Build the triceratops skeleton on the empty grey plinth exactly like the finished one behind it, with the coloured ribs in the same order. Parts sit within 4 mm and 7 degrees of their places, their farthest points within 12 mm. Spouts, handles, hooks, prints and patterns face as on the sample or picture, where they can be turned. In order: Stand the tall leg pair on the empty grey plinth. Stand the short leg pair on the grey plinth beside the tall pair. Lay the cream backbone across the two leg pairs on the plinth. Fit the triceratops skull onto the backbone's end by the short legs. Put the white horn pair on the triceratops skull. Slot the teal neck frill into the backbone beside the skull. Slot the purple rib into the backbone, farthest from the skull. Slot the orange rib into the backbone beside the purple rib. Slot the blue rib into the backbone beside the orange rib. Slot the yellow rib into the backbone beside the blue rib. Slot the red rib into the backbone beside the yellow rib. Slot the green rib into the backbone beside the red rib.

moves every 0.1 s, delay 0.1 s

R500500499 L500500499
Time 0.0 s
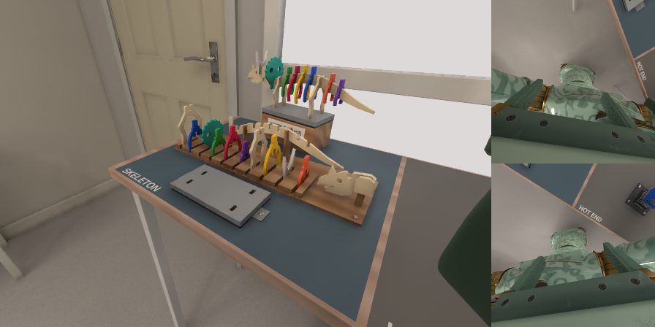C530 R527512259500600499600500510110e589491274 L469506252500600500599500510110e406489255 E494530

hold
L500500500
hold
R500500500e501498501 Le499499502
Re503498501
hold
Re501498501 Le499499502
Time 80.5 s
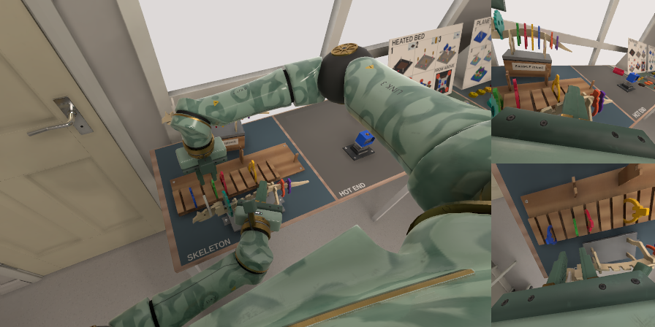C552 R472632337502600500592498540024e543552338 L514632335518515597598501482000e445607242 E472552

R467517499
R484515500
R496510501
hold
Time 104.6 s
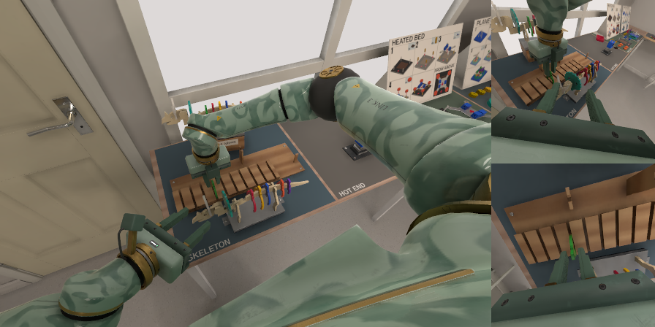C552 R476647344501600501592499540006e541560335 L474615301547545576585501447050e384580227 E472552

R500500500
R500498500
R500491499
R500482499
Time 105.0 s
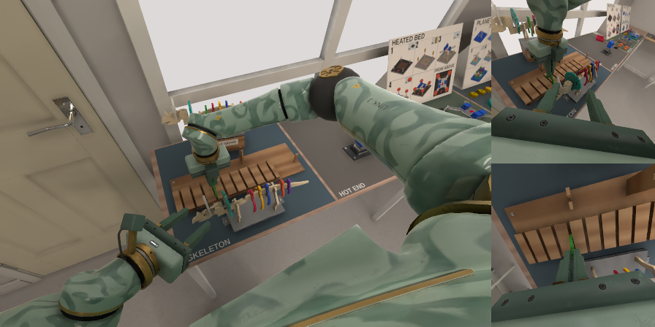C552 R476646344501600501592499540005e541560335 L475615301547545576585501447050e384580227 E472552

R501467499
R503454498
R507447495e515471507
R513447491e519472506
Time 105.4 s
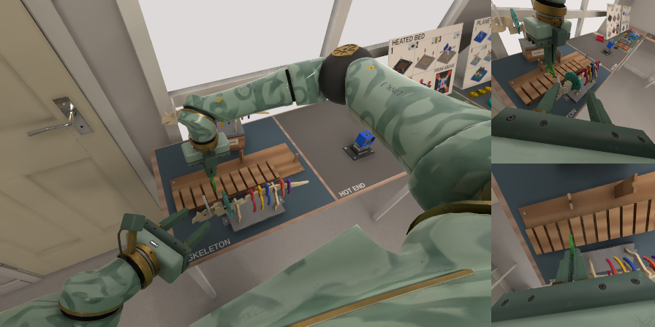C552 R476631343500600501592499540005e543552338 L475615301547545576585501447050e384580227 E472552

R522453484499500499500
R530462478
R534478475
R533493475
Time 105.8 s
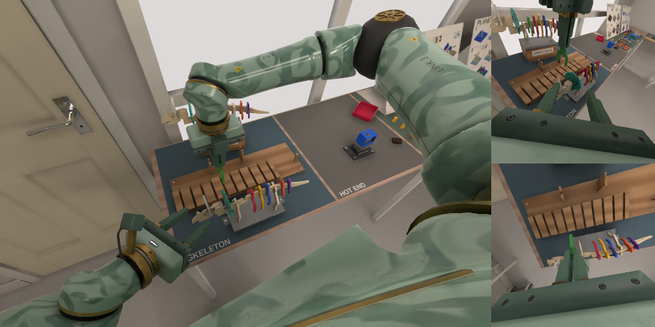C552 R486613337500600501592499540005e554541339 L475614301547545576585501447050e384580227 E472552

R527503480
R521508485
R518521487
R517533488
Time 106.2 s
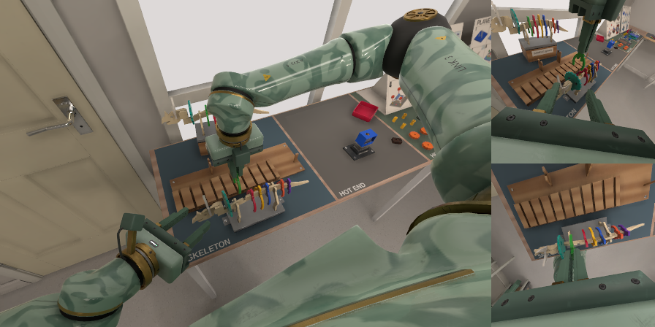C552 R496615329501600500592499540005e564540338 L475614301547545576585501447050e384580227 E472552

R511532492
R505523497
R500512499
hold
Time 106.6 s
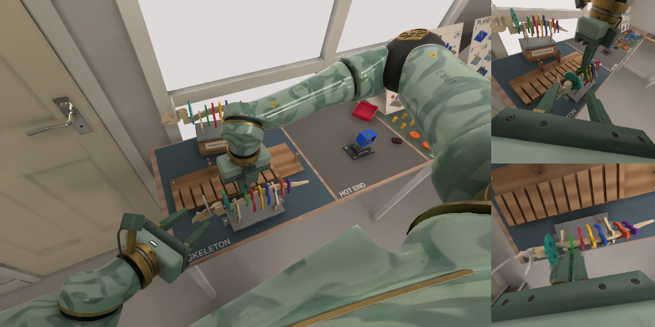C552 R500626326501600500592499540005e567547338 L475614301547545576585501447050e384580227 E472552

hold
hold
R501502500
R501504500500501500500
R501506499
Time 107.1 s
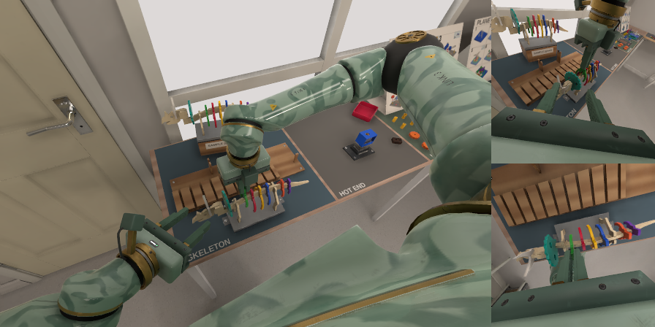C552 R500627326501600500592499540005e567547338 L475614301547545576585501447050e384580227 E472552

R500507499
R500508500
R500509500
R500510500
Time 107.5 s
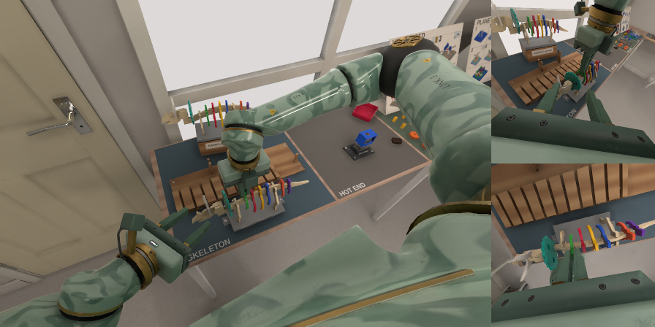C552 R500630326501600500592499539005e566549337 L475614301547545576585501447050e384580227 E472552

R500511500
R500511500
R501511500
R501507500501500500500
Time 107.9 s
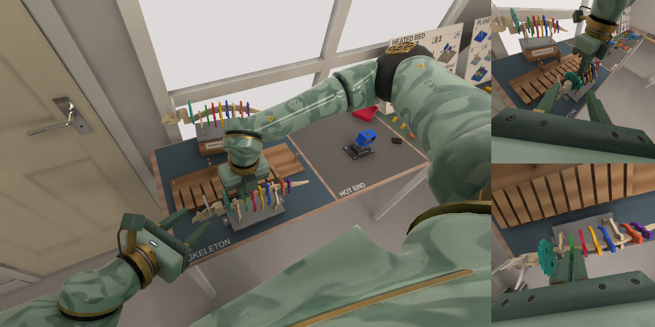C552 R500635326501600500592499539005e566551337 L475614301547545576585501447050e384580227 E472552

R501505500
hold
hold
R501502500
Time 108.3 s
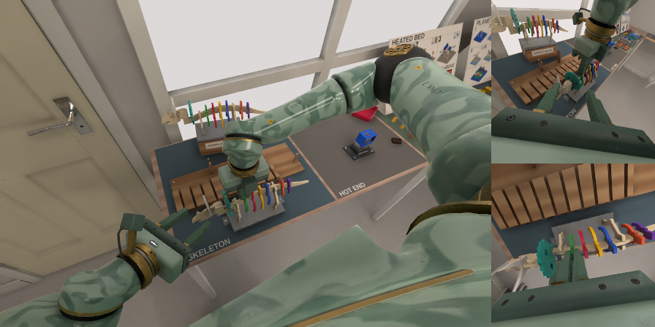C552 R500635326501600501592499539005e565552338 L475614301547545576585501447050e384580227 E472552

R501500499500500500510
R501500499500500500509
hold
hold
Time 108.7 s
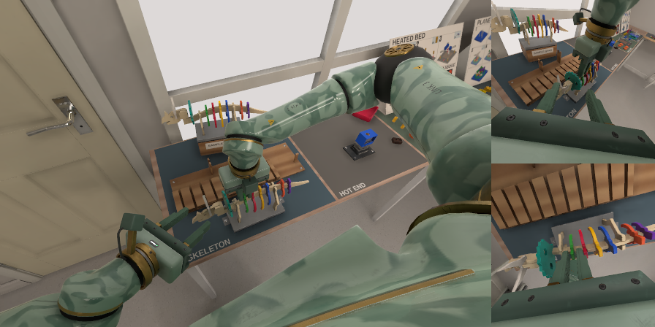C552 R500635326501600501592499539014e566552337 L475614301547545576585501447050e384580227 E472552

R500498500
R500492500
R500484500
R502472500
R507462501
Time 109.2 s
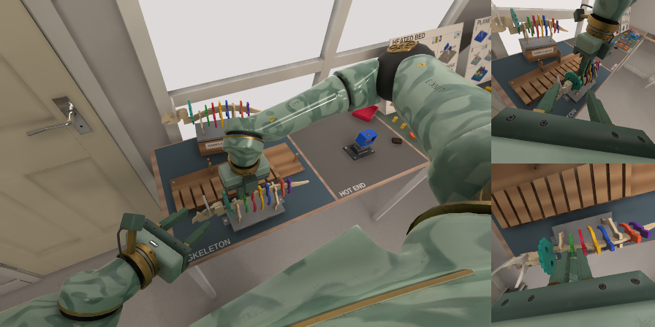C552 R500632326501600501592499539014e566550337 L475614301547545576585501447050e384580227 E472552

R521462503
R534470506499500500540
R543480508499500500540
R543487508500500500540
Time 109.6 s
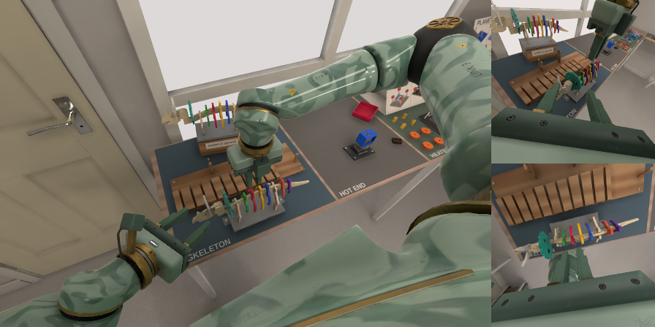C552 R508618328500600501592499539028e577541336 L475614301547545576585500447050e385580227 E472552

R533492506500500499516
R521495504500500499500
R510498502
hold
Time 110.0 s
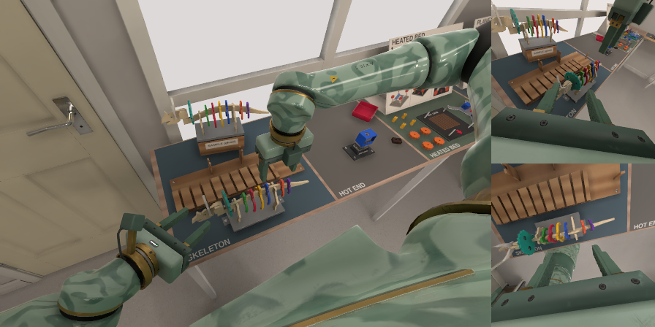C552 R521614330500600500592499539070e591539329 L474614301547545576585501447050e384580227 E472552

hold
hold
hold
hold
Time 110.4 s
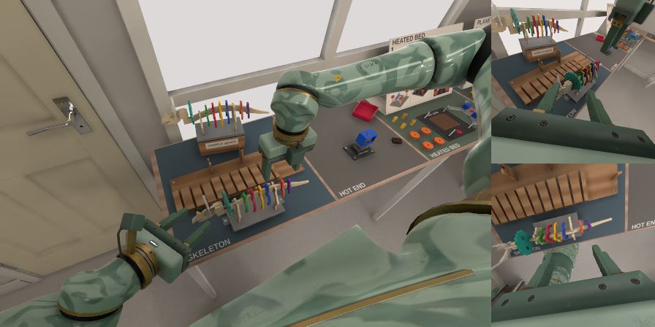C552 R522614330501600500592499539070e592538329 L475614301547545576585501447050e384580227 E472552

hold
hold
hold
hold
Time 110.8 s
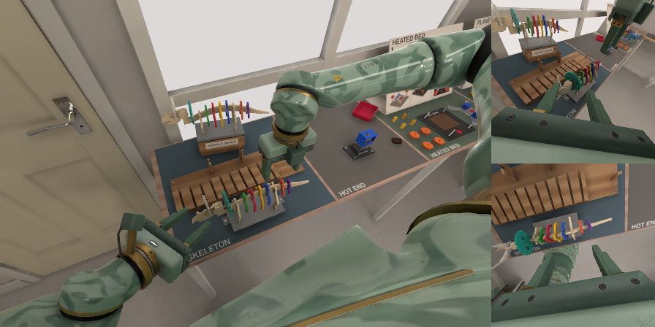C552 R522614330501600500592499539070e592538329 L475614301547545576585501447050e384580227 E472552

done
